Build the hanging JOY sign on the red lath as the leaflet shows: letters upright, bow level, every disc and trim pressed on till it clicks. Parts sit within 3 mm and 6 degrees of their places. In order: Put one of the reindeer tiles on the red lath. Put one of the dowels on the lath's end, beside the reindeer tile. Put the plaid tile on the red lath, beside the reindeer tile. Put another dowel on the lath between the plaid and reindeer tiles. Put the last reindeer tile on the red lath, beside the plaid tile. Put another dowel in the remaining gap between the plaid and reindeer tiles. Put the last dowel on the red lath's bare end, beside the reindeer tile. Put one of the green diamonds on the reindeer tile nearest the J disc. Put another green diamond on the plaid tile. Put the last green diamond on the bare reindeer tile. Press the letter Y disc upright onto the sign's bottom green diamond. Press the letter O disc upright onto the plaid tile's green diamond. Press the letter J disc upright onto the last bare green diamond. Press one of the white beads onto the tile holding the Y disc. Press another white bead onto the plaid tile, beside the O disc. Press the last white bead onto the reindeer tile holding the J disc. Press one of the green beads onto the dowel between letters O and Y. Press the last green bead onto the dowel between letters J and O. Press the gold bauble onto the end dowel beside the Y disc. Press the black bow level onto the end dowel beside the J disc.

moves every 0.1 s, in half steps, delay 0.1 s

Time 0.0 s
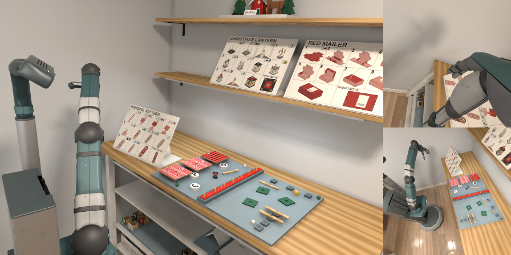C518 R380596587499600500473500596096t515488623i521606624m504606625e412591487

hold
R500498500
R500492500e500494500
R500486500e501484498
R501480498e501476498
R501472498e501472498
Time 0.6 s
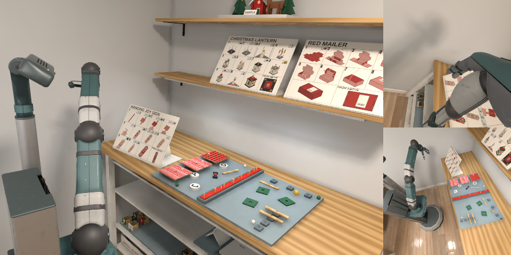C518 R380594587499600500473500596096t515488623i521606624m504606625e412588487

R500466500e500466500
R500460500e500460500
R500454500e498460504
R500448500e498464510
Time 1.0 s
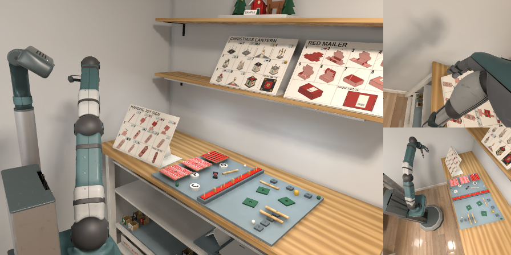C518 R380586587499600500473500596096t515488623i521606624m504606625e412581488

R500446500e496468514
R500452500e499462506
R500454500e499458502
R501456498e501454498
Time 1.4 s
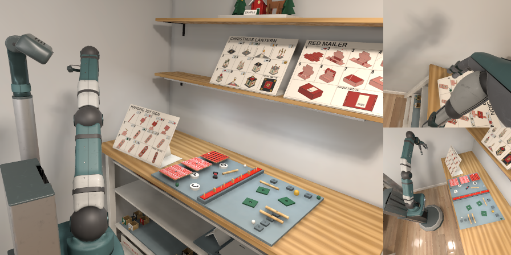C518 R380576587499600500473500596096t515488623i521606624m504606625e412573490

R500456500e501456498
R500456500e501456498
R500456500e500456500
R500454500e499458502
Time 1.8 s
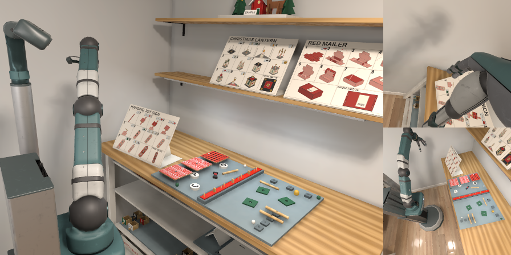C518 R380567587499600500473500596096t515488623i521606624m504606625e412564489

R500456500e501454498
R500456500e501454498
R501456498e502454496
R501454498e499458502
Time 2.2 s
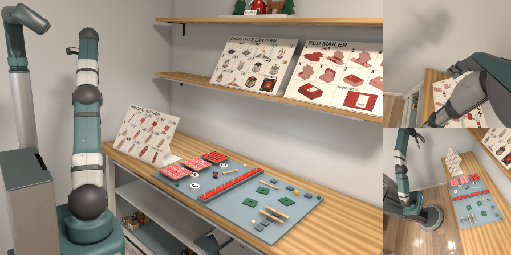C518 R380558587499600500473500596096t515488623i521606624m504606625e412555489

R502456501e499458502
R502458501e500456500
R500458500e501454498
R501454498e499458502
